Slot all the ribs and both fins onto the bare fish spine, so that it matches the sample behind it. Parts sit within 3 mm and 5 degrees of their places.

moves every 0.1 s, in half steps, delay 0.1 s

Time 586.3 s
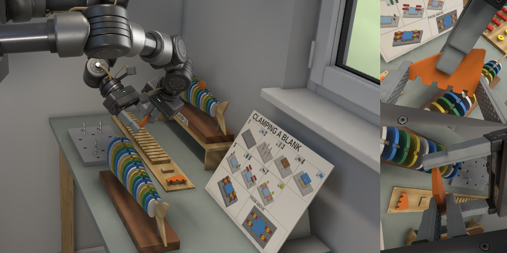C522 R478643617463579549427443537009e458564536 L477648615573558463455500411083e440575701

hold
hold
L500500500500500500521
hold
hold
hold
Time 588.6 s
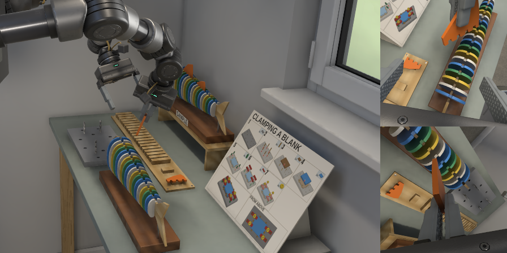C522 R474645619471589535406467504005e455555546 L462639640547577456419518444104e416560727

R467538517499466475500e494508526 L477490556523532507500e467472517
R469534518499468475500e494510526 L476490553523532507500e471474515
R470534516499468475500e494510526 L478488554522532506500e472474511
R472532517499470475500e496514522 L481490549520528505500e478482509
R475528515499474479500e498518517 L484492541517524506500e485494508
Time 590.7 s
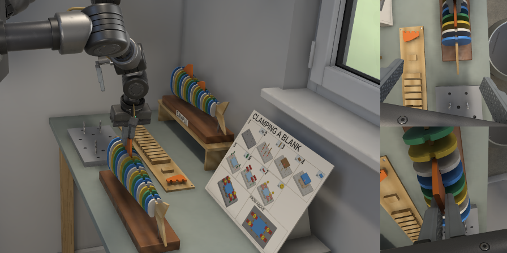C522 R462667626489596525407500462005e454567556 L453635661522591466403519488104e405553733

hold
hold
R500502500500500500520
hold
hold
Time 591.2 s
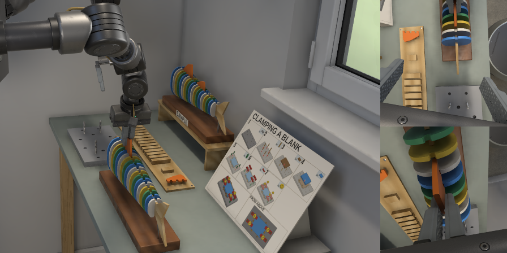C522 R462667626490596526407500462008e454567556 L453635661522591466403519488104e405553733

hold
R498492499 L500500500498490504500
R498480499 L500500500493470510500
R501460498 L500500500485442522500
R504440495499502502500 L498498499478414532500
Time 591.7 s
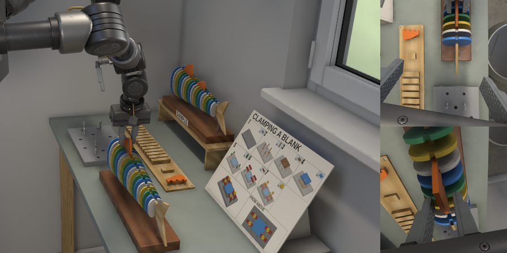C522 R462667626490596526407500462025e454566556 L453635661522591466403518484104e405553733

R513434486498506508500 L500498500475398539500
R527442473499514515500 L500500500474390541500e502500496
R542462456498520521500 L501500498474390541500
R552478448499524526500 L501500498474388541500
R557480443497526530500 L501498498474390541482e500498500
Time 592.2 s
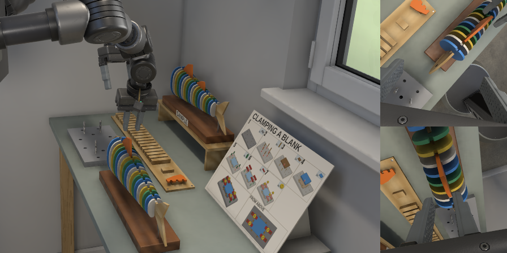C522 R466653621484595526405492470025e455559550 L453635661523591466449481416104e405554733

R557468443499528530500 L500500500473390542500
R556444445498528528500 L500500500471390541500
R553426446498526528500 L498500499474390541500e500498500
R549412448499522526500 L498500499476402535500
R545406453498522523500 L498500499482422529500
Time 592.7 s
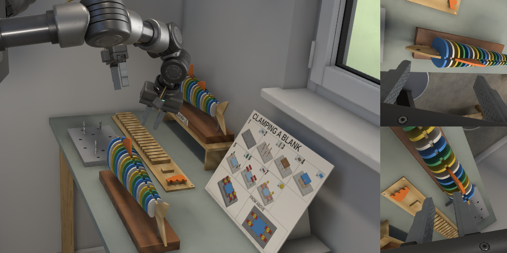C522 R480643608468590529405469492025e456558543 L453635661522591466544459420086e405554734

R542400458498520521500 L503504499488446521500
R538398463497518521500 L510510498494468513500
R537398465497516521500 L522526495501478507500
R536400466498516519500 L538544490505476509500
R533408469498514517500e494484508 L551558487507470512500e572506448
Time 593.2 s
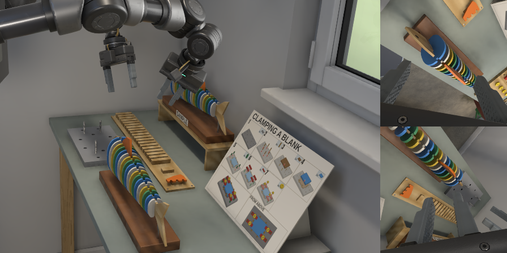C522 R490619598457583534413452508025e453550547 L455637660522592468579463451086e407555732

R527424473500512513500e499486493 L560566482506466514500e579510438
R519446478499510511500e499492488 L561568481509464513500
R511462486499506506500e503496490 L560570482509462513500
R506478492 L559570484509462513500
R501490498499500502500 L560570487507462512500
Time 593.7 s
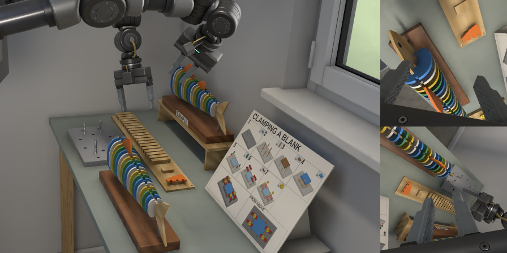C522 R496602592452579538419444516025e453547546 L467651657519596478592475471086e426558718

L559570484507462512500
L560570482507462512500
L561568481508462515500
L560568482508462515500
L558566481507464512500
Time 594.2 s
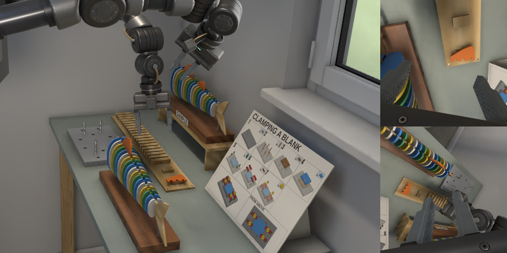C522 R497601592452579538420443517025e453547546 L483670653512599491599489504086e441569700

R500500500 L554566484507464512500
L551560487507466512500
L544552488506472510500
L532538489505480507500
L521526493503486504500
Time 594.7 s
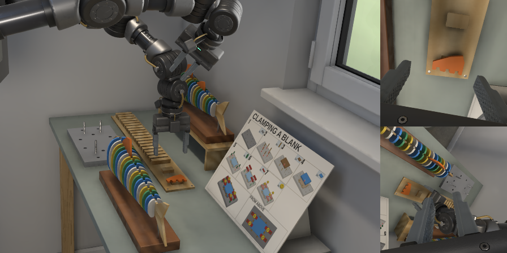C522 R497601592452579538420443517025e453548547 L495684650502600498596498529086e449583678

L511514496502492501500
L504504500
hold
hold
hold
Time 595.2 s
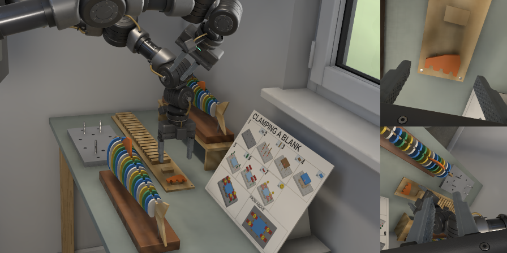C522 R497601592452579538420443517025e453548547 L499689648500600500593500538086e450588671

L503512493
L507526486502498501500
L508552479
L510568478
L505574485
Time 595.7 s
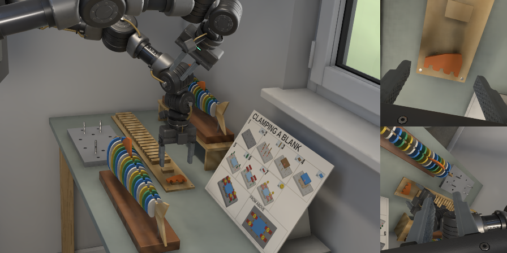C522 R497601592452579538420443517025e453548547 L500692647500600500592500538086e450592665

L503560493
L502544501
L500530500
L500516500
hold
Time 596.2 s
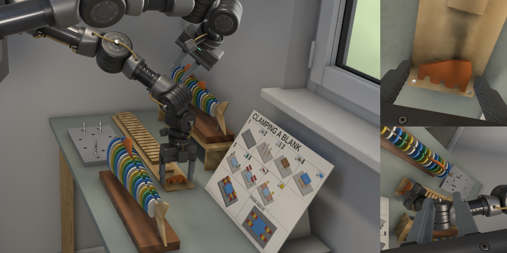C522 R497601592452579538420443517025e453548546 L501707644500600500592500538086e448605653

L500502500
L499500502500500500470
hold
hold
hold
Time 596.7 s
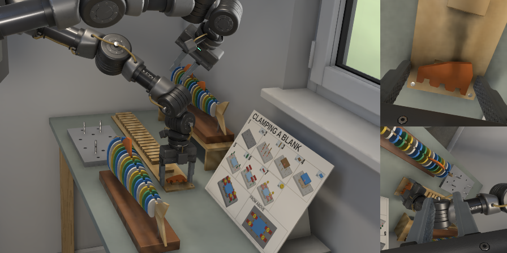C522 R497601592451579538420443517025e453548547 L501708644500600500592500538084e447606653

hold
hold
L500498500
L500486500
L500468500500500500504
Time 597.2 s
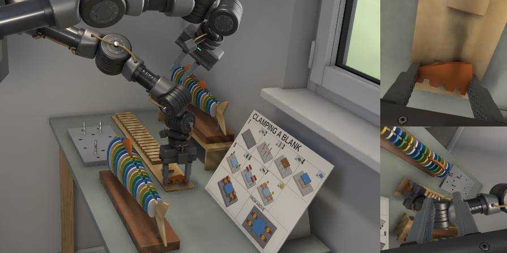C522 R497601592451579538420443517025e453548546 L501708644500600500592500538063e447606653

L497438496501504498500
L495414493504510495500
L492408485508520493500
L488418479513530491500
L486434473517536488500
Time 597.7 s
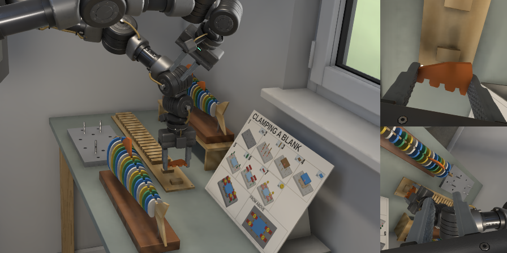C522 R497601592451579538420443517025e453548546 L500691642504600504595495530063e450592664

L485446471518538486500
L487456472516536486500
L486458473515536487500
L486460473517536488500
L487458472518536486500
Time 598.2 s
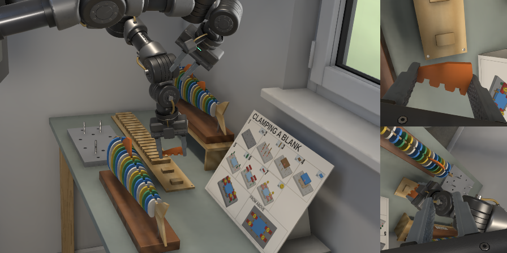C522 R497601592451579538420443517025e453548546 L497679636518597514598482498063e452579666

L486460469518536486500e501456474
L486458469516536486500
L487458472515536487500
L487458472518536486500
L487460472518536486500
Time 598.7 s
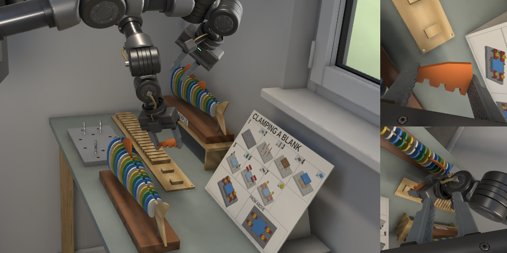C522 R497601592451579538420443517025e453548547 L494669629534592519590474466063e452569661

L486460469518538486500
L489458468516538486500
L487458467516536486500
L486456469516536486500e493460463
L486458469517536488500
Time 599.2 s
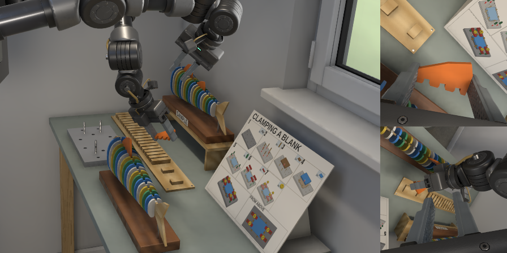C522 R497601592451579538420443517025e453548547 L491660622550585519574471439063e451561654

L487458467518536486500
L485458466518536486500
L485458466516536486500
L487458467516536486500
L485458466516536486500
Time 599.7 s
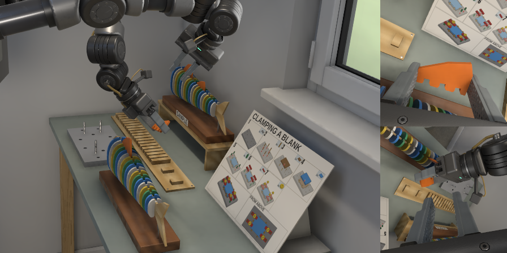C522 R497601592451579538420443517025e453548546 L488650614564576513548474416063e449552646

L485458466518536486500
L485458466518538486500
R498502499 L486458464518538486500
R493510501 L483458465515536487500e484466479
R485522504 L483458465515536487500
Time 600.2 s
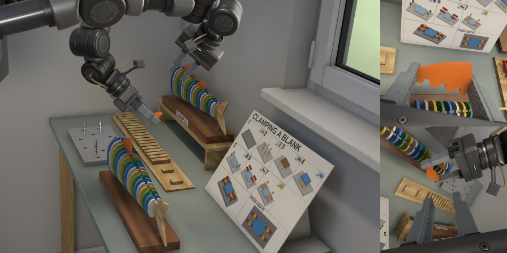C522 R497601592451579538420443517025e453548546 L484639605575566501514485402063e446545640

R472544507500502500500 L483460465516536486500
R460560509 L483464465516534486500
R456564508 L485474471512530488500
R462556506 L490484475511524492500
R473540505 L494498484507516495500
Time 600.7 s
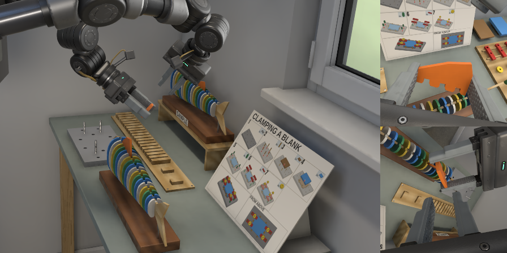C522 R490611593452579538420442517025e454546540 L481631598580559488488496401063e443538636

R484526506 L497506492504510495500
R492512503 L498508499
L498504499
hold
hold
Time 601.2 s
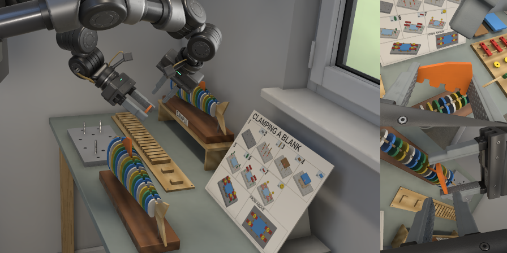C522 R486617594452579538420443517025e455547536 L480631595580557483480500402063e443539636

hold
R495506502501498498500
R489514504
R479528503
R473536505499500497500
R473540505
